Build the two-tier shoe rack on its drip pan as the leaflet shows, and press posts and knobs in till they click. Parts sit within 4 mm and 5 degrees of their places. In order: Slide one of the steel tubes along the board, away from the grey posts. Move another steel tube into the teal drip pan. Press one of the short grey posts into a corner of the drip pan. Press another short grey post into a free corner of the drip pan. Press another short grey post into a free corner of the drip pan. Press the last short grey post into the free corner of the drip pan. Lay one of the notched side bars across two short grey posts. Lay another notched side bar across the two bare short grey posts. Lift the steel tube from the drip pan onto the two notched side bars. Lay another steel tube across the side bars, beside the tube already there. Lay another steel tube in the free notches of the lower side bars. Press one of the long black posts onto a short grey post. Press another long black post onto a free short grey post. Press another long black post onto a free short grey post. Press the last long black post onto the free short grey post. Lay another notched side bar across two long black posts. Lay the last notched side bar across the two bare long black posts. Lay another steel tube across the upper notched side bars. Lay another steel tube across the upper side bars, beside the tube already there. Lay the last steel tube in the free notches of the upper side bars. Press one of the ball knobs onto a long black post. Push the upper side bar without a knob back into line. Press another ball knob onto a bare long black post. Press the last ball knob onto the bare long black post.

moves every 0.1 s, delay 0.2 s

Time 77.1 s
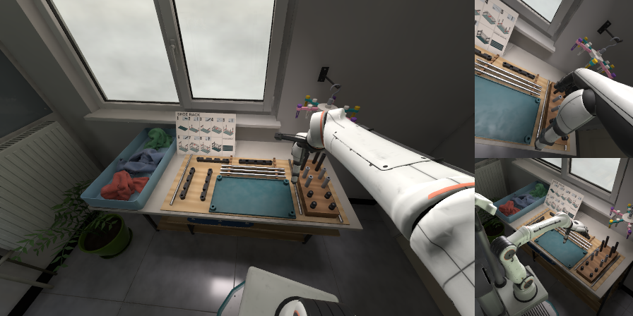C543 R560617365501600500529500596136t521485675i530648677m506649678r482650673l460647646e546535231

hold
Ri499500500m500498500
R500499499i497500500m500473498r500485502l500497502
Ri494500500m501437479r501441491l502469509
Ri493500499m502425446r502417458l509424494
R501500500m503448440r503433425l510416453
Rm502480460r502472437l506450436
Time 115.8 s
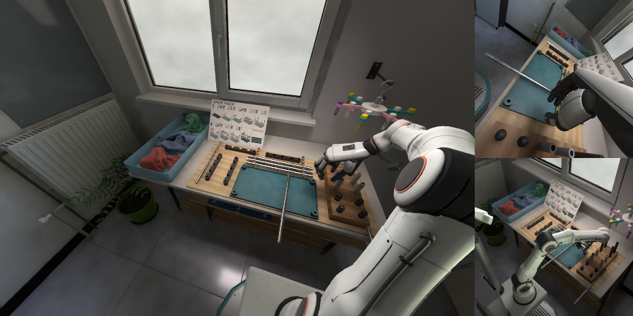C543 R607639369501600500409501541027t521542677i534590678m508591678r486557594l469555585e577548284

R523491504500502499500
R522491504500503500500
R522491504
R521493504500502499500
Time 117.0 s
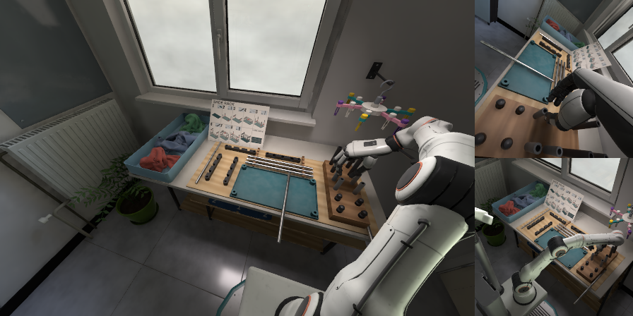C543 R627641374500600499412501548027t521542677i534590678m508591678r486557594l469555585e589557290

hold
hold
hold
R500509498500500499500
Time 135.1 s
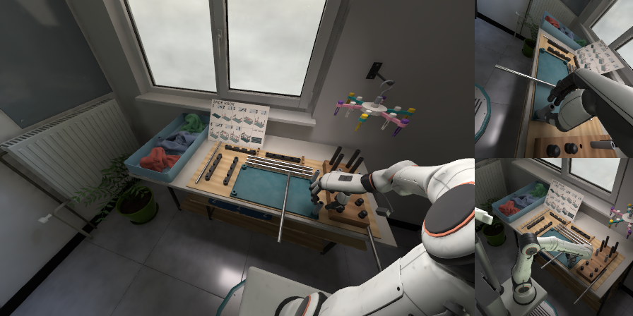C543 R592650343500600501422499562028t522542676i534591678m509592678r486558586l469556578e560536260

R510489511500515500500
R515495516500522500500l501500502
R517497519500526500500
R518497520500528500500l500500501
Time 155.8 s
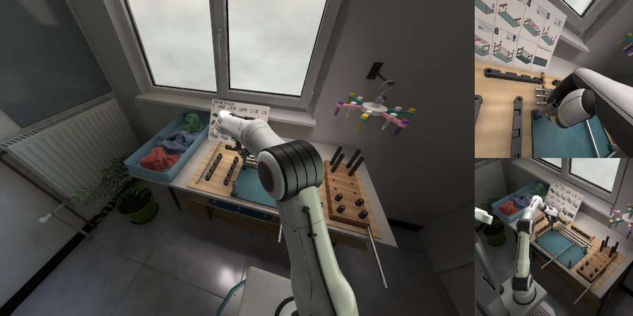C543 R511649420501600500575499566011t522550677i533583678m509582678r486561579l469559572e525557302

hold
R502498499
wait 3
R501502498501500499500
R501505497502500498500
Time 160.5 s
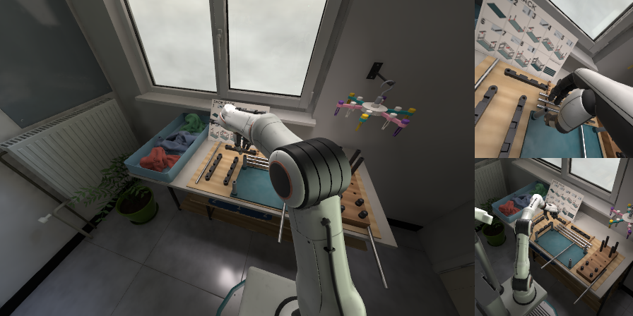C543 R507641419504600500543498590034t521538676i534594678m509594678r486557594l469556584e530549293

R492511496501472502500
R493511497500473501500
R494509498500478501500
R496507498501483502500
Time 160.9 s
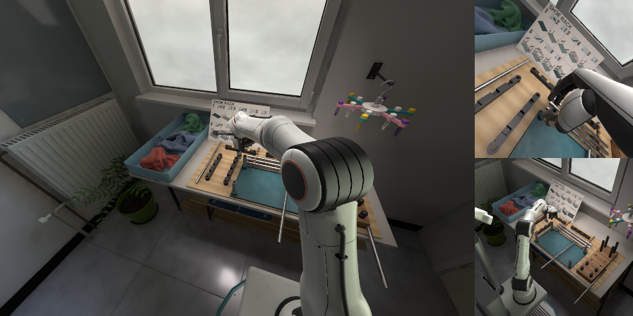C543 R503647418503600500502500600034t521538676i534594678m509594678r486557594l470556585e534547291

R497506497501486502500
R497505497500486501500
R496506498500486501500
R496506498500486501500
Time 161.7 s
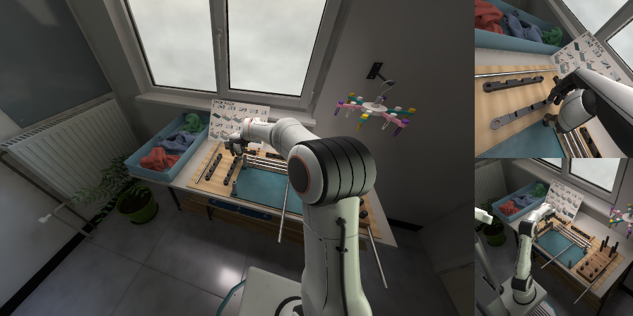C543 R499653417502600501457500590034t521538676i534594678m509594678r486557594l470556585e537549295

R493510497500476501500
R492511497500474501500
R491512497499473501500
R491513496499471501500
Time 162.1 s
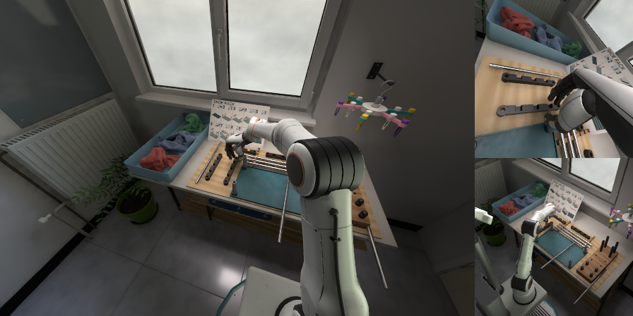C543 R496657416502600501429501570034t521538676i534594678m509594678r486557594l470556585e538553301

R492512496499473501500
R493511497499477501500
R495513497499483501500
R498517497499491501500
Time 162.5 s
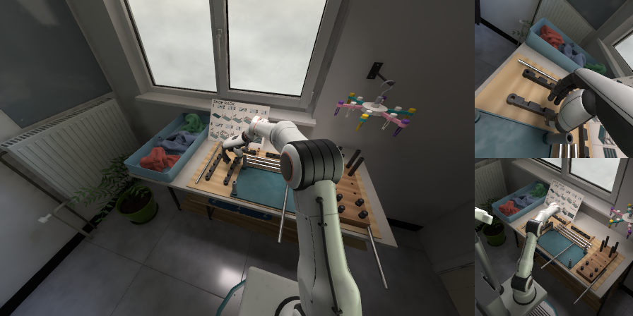C543 R492662415502600501407502536034t521538676i534594678m509594678r486557594l470556585e538562311

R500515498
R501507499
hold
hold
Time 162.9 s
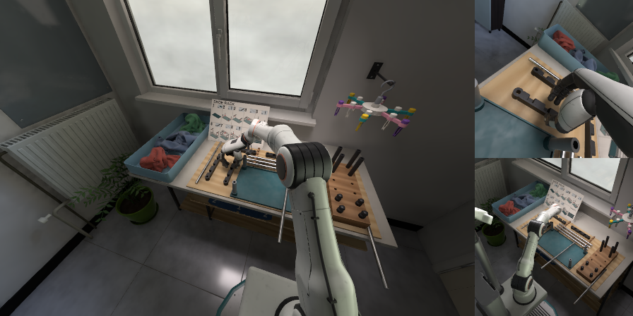C543 R492668414501600500404501528034t521538676i534594678m509594678r486557594l470556585e538566314

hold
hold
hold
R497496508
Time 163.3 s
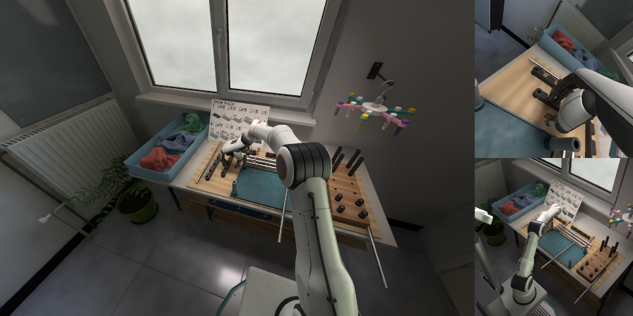C543 R492668414501600500404501529034t521538676i534594678m509594678r486557594l470556585e538566314

R493493518500499500500
R491492525
R490492526
R492494522
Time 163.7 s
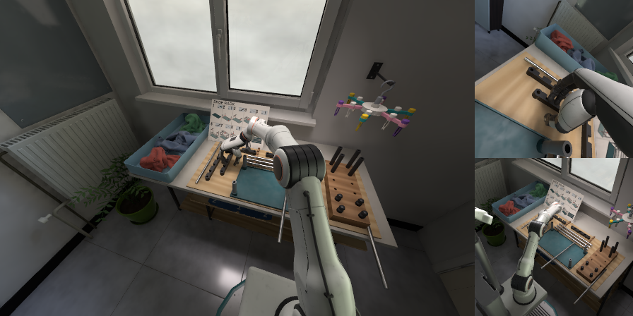C543 R489666421502600499404502528034t521538676i534594678m509594678r486557594l470556585e537573319

R495498515
R498505507
R499510502
R500508500
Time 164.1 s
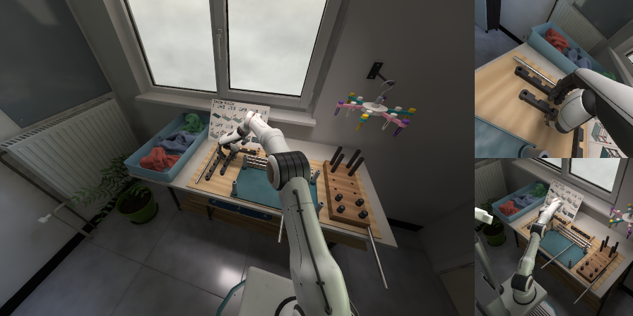C543 R486666429502600499404502528034t521538676i534594678m509594678r486557594l470556585e535582324

R501502499
hold
hold
hold
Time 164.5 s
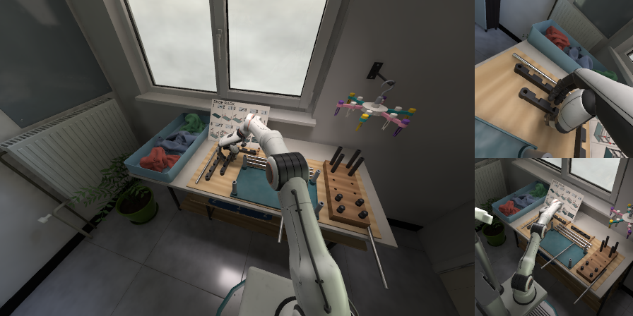C543 R486668429502600500404502528034t521538676i534594678m509594678r486557594l470556585e535583325

R500500502501499503500t500502501i500498501m500497500
R500502506501499505500t500501500i499500500m500498499
R500503508501500506500t501510498i499496499m499494498r500501497l500500498
R499504507502500506500t500503500i500498500m500499500r499500500l500499500
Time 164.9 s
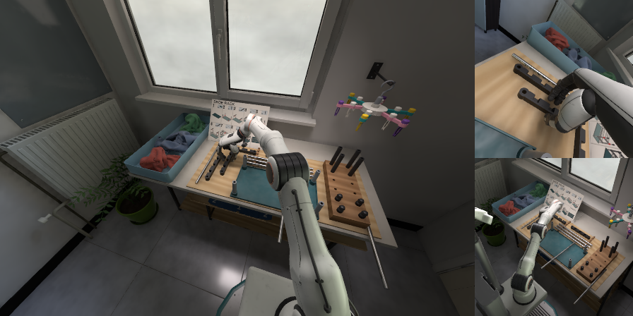C543 R486669431498600500404498527032t522539677i534593678m509592678r486557594l470556585e536585326

R499508504502500504500t500509498i500494499m500496499r500500498l500500498
R500512502501500503500t499497501i500500501m500501501r500500502l500500501
R501512500r500500501
R501508499t500495501m500502501
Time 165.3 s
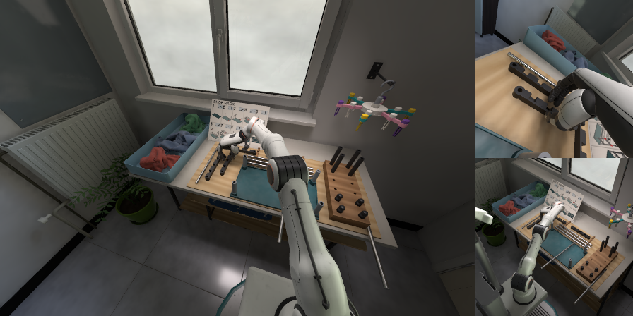C543 R485673433491600502404491527021t522546675i533589677m509589677r486557592l470556583e537589328

R500504499
hold
hold
hold
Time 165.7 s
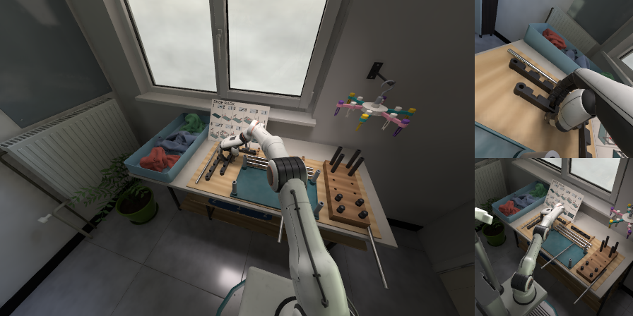C543 R485675433491600502404491527028t522542676i533591678m509591678r486557594l469556585e537590328

hold
R501499498t500505500i500494499m500495500
R500499497
Ri500494500m500495500
Rt500501500i500499500m500500499
Rt500505498i500499499m500499499r500500498l501500498
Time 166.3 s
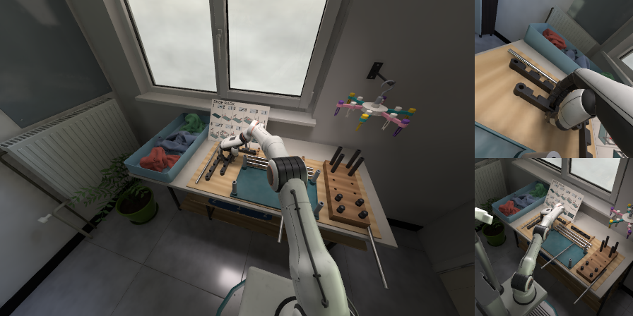C543 R485675433491600502404491527021t521544677i534586679m509587678r486557594l469556585e537589328

R501499499t501510497i499498498m500497498r500500496l501501496
Ri499496498m500496498r500500496
R501496499r500500496l501501496
R501486499r500500496l501501497
R501473499r500501496l501501497
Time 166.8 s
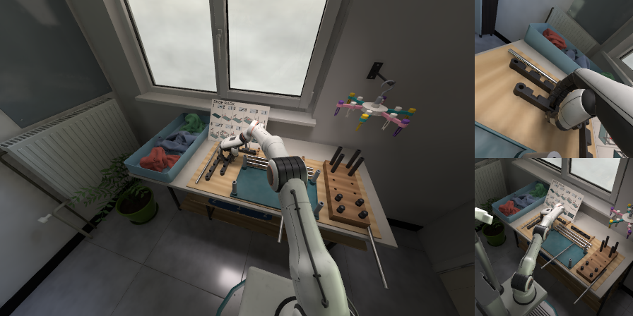C543 R485676433491600502404491527020t522546676i533587677m509587677r486557589l470557581e537589328

R502460498r500501496l500501497
R506452496
R514449491r500501496l500501497
R522450486
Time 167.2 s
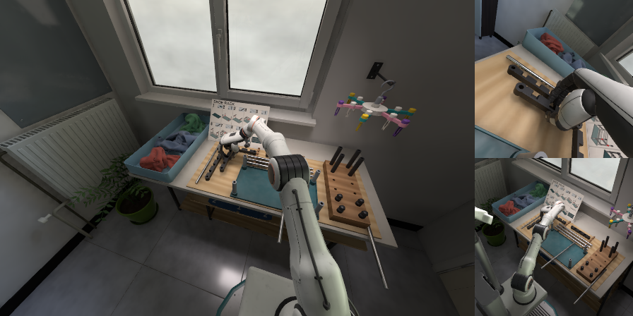C543 R485663433491600502404490527020t522545676i533587677m509587677r486558584l470558576e538583325

R533459480r499501497l500501497
R542469475
R548481471r499502498
R550491470
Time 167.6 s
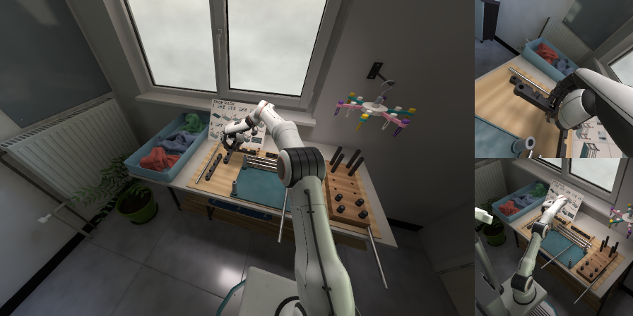C543 R497644426491600503404490527020t522545676i533587677m509587677r486559581l469559573e544568316

R553497469
R552499469
R552500468
R552500468
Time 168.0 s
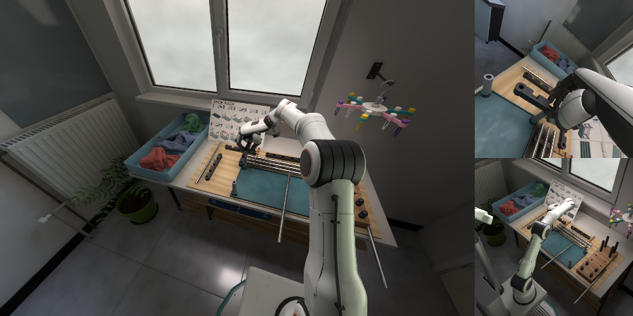C543 R518640414490599503404490527020t522545676i533587677m509587677r485560579l469559572e552557306

R553499469
R552500469498500499500
R553500468
R552500469
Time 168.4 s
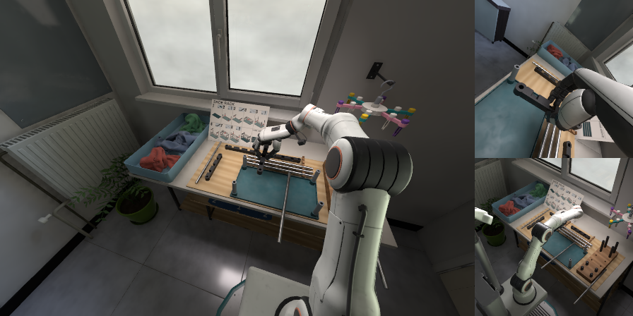C543 R541640401490599503404490527020t522545676i533587677m509587677r485560579l469559572e560550297

R552500469499500499500
R552501469
R552500469
R553500469
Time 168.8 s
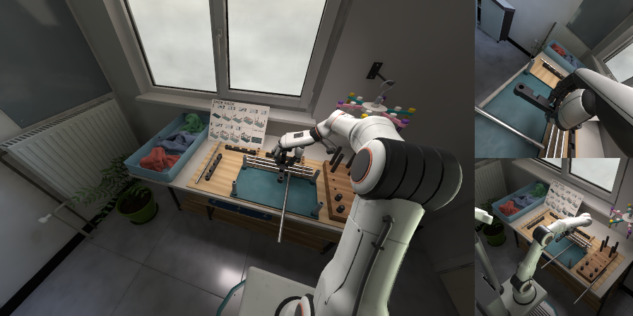C543 R563640388490599503405490528020t522545676i533587677m509587677r485560579l469559572e566547290

R551500469
R550500469
R544500473
R535502479
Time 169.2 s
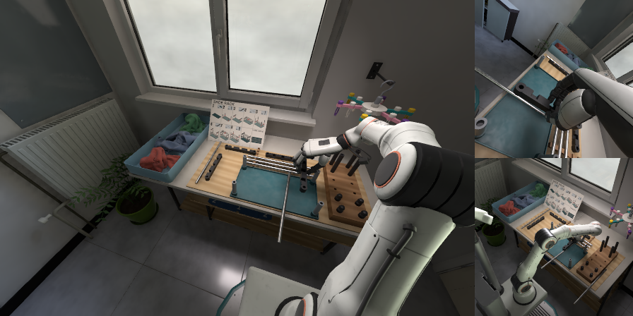C543 R585640375490599503405490528020t522545676i533587677m509587677r485560579l469559572e573547286

R523507486
R513511492
R505512496
R501511498
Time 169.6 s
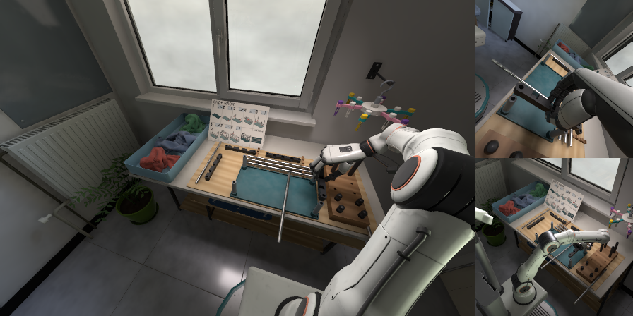C543 R598642367490599503405490528020t522545676i533587677m509587677r485560579l469559572e578549285

R500507499
hold
hold
R499498499
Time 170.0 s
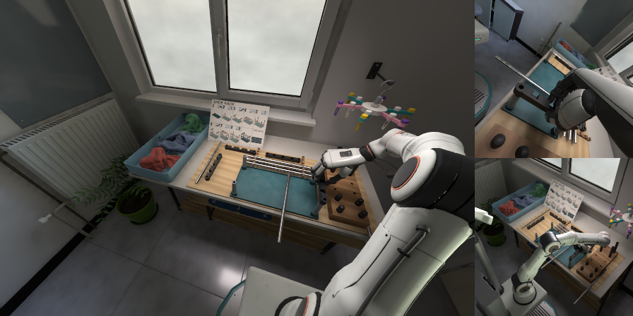C543 R599646367490600502404490528020t522545676i533587677m509587677r485560579l469559572e579550286

hold
hold
hold
hold
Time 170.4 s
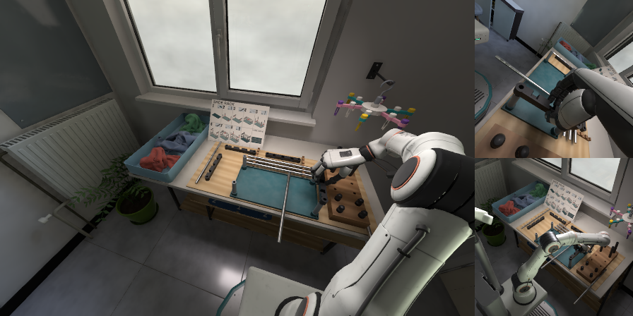C543 R599646367491600502404491528020t522545676i533587677m509587677r485560579l469559572e578549286

hold
R499500499
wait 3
R499501500500500499500
R498504501499500498500
R498505501499500498500
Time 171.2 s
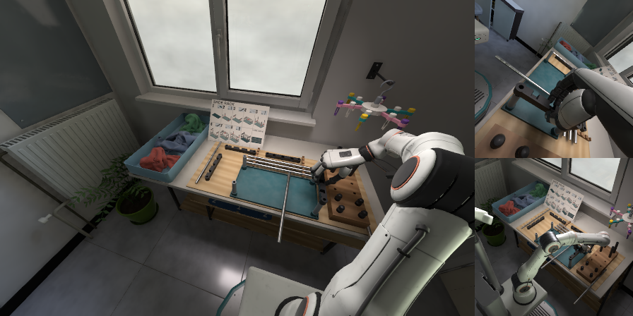C543 R599647367491600502404491528020t522545676i533587677m509587677r485560579l469559572e578549286

R500505500
hold
hold
hold
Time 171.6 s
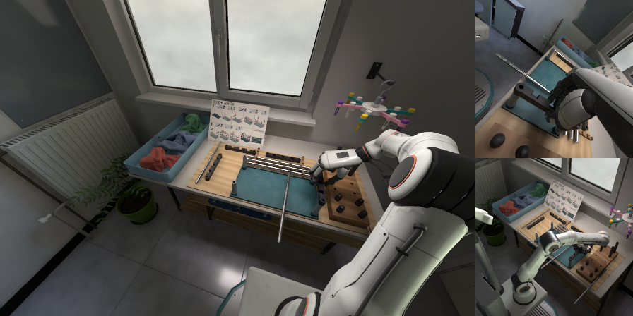C543 R599649367493600501404493528020t522546676i533587677m509587677r485560579l469559572e578550287

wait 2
R499500499t500505499i500498500m500499500
R499501499t500499500i500499500m500499500
Ri500501500m500501500
Rt500498500i500502500m500502500
Rt500498500i500503500m500503500
Rt500498500i500503500m500503500
R500497499t500497500i500503500m500504500r500499502l500499502
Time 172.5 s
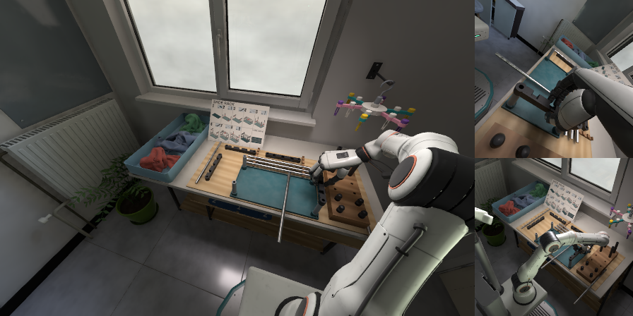C543 R599649367493600501404493528024t521543676i533588678m509589677r485560579l469559572e578550287

R500494499i500503500r501496504l500500504
R500483499t500498500m500502500r500498508l500499505
R499472500500501500500i500502500r500499506l501497508
R498465503500502500500m500501500r500500504
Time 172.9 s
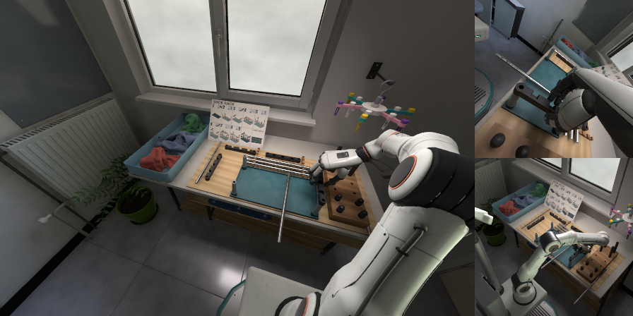C543 R599648367493600501404493528031t521540676i533592678m509593677r486557583l468559575e578549286

R497467507499505500500m500501501r500500503l501500503
R496478516499510500500r500500503l501500502
R493492524499515500500r500500503
R491506533499520499500r500500503
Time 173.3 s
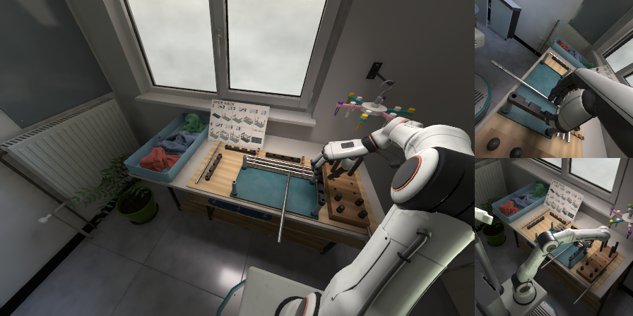C543 R598634370493600501406493534033t521540676i533594678m509594678r486557589l469557582e575547284

R489515540500524499500r500500503l500499501
R488520543500527499500
R487521545501528498500
R487521545501528498500
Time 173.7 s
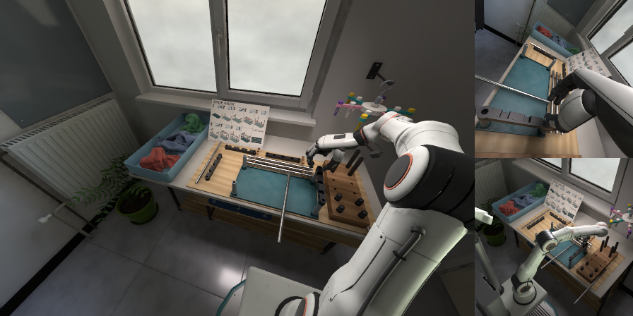C543 R594637386494600499421496561033t521540676i533594678m509594678r486557593l470555584e573548287

R487521544501528498500
R487521544502528498500
R487520544502528498500
R489519540501525497500
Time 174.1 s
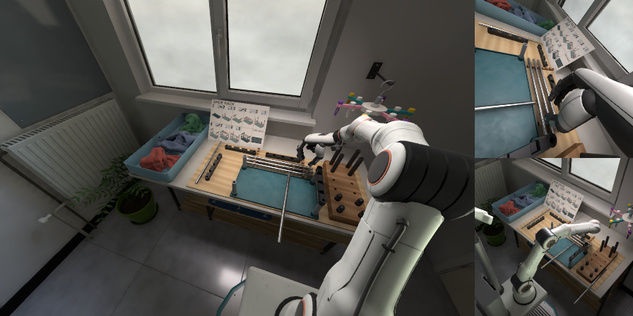C543 R589647406496600499453499588033t521539676i533594678m509594678r486557594l469555584e568550293

R489517537501523497500
R490515533502520498500
R491512527502517498500
R493511523502514498500
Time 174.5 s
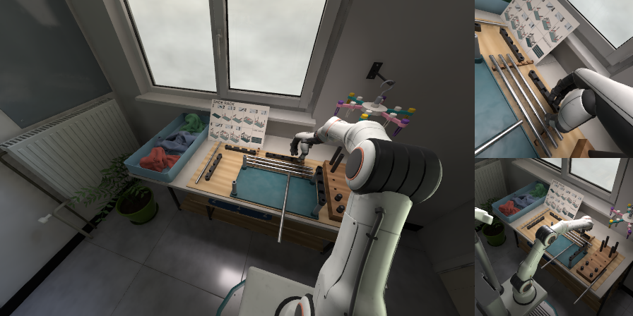C543 R584655423498600498488502599033t521539676i533594678m509594678r486557594l469555584e564554301

R493510522501513498500
R493511522501514499500
R493512525501515499500
R494515521500513498500
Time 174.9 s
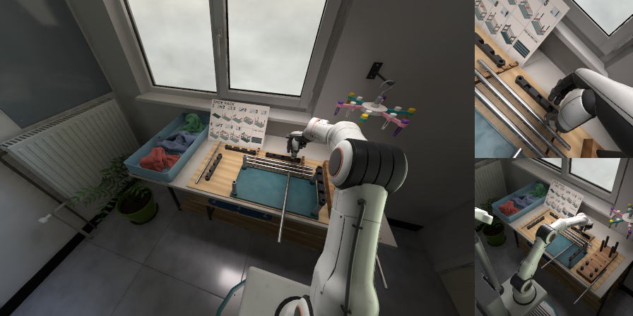C543 R581660434500600499511501599033t521539676i533594678m509594678r486557594l469555584e561559307

R496519513500508498500
R498516504501503499500
R500508500
hold
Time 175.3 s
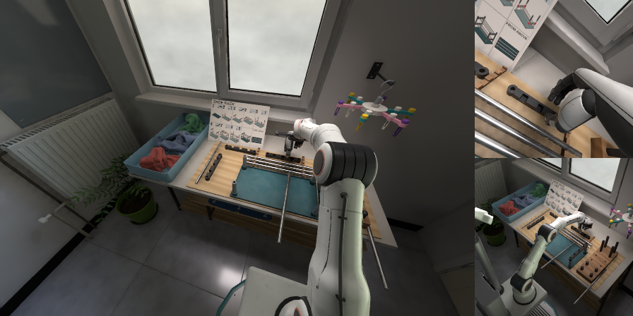C543 R579667441501600498526501597033t521539676i533594678m509594678r486557594l469555584e559566313

hold
hold
hold
R502505498
R502511498500501500500
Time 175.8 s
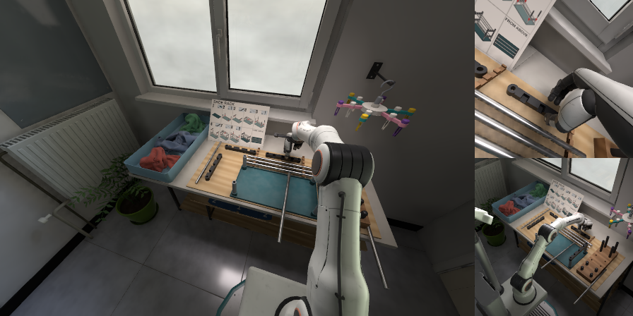C543 R579668441501600499526500597033t521539676i533594678m509594678r486557594l469555584e559566314

R502514498
R501512499
R501509499
R500507499
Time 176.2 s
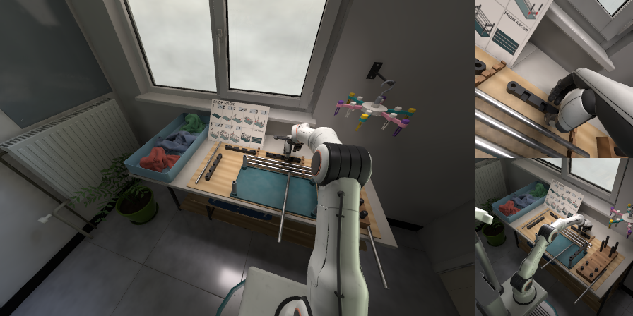C543 R580673441501600499527501596033t521539676i533594678m509594678r486557594l469555584e559567315

hold
hold
hold
hold
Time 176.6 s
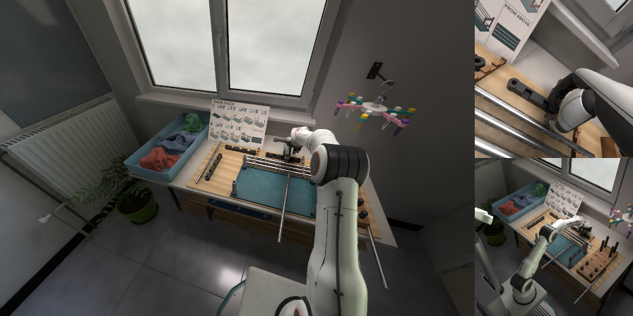C543 R580676441501600499527501596033t521539676i533594678m509594678r486557594l469555584e559568316

hold
R500499499t500504501i500497501m500494500
R499499499
Rt500504500i500495500m500494500
Rt500506500i500493500m500494500
Rm500499500
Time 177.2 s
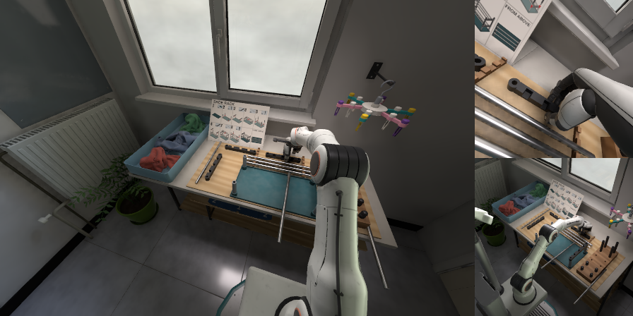C543 R580676441501600499527500596025t521543677i533590678m509589678r486557594l469555584e559568316

Rt500500499i500494500
Rt500504498i500498499m499496498
Rt501509497i499496498m499494498r500501497l501501498
R500497499t501513497i499496498m500493498r500500496l501501496
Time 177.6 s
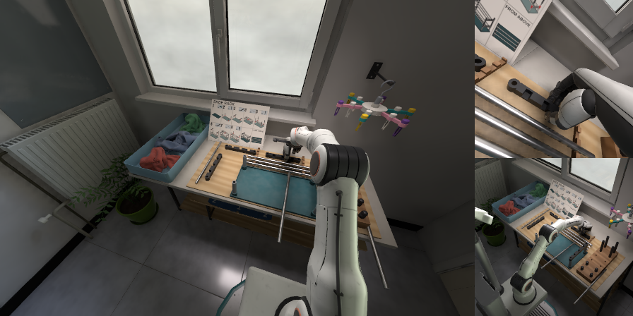C543 R579675441501600499527500596021t521543677i534586679m509587678r486557594l469555584e559568316

R500493499m500495498r500500496
R501489500r500500496l501501496
R501488500r500500496l501501497
R500487499m500494498r500501496l501501497
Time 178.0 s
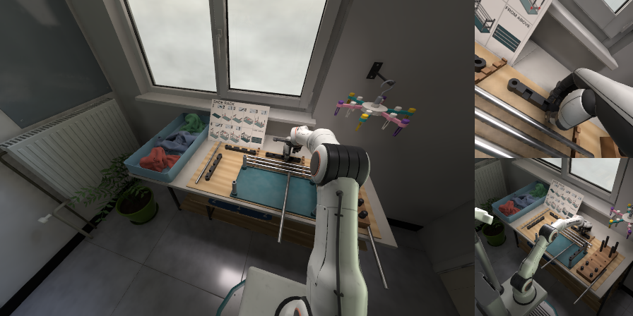C543 R580673441501600499527500596019t521545677i534586678m509586678r486557589l470556580e559567315

R500487499r500501496l500501497
R500490499
Rr499501496l500501497
hold
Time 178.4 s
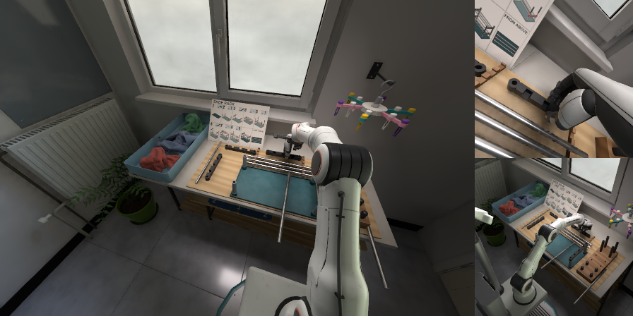C543 R580669441501600499527500596019t522545677i534586678m509586678r486558584l470558576e559566314

Rr499501497l500501497
hold
Rr500502498
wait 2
R498490498500498500500
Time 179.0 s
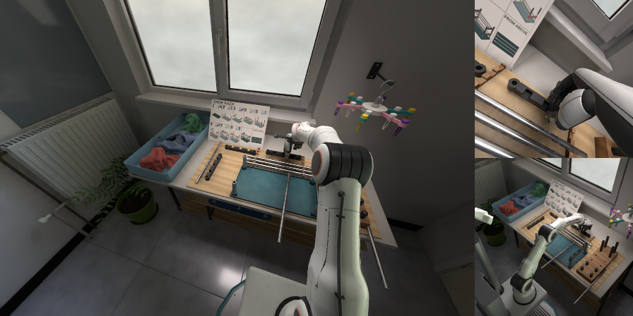C543 R579669441501600499527501596019t522545677i534586678m509586678r486560579l469559572e559566314

R493482495500495500500
R484480490501490500500
R474485485500485500500
R465487480500479501500
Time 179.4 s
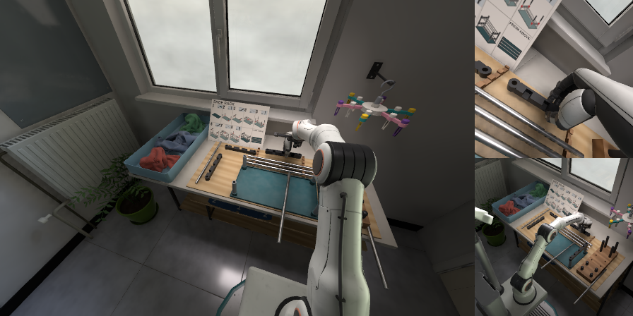C543 R576664439501600500519500598019t522545677i534586678m509586678r486560579l469559572e558562311

R459486477500475501500
R457484476500474501500
R456484476499473502500
R455485475499473502500
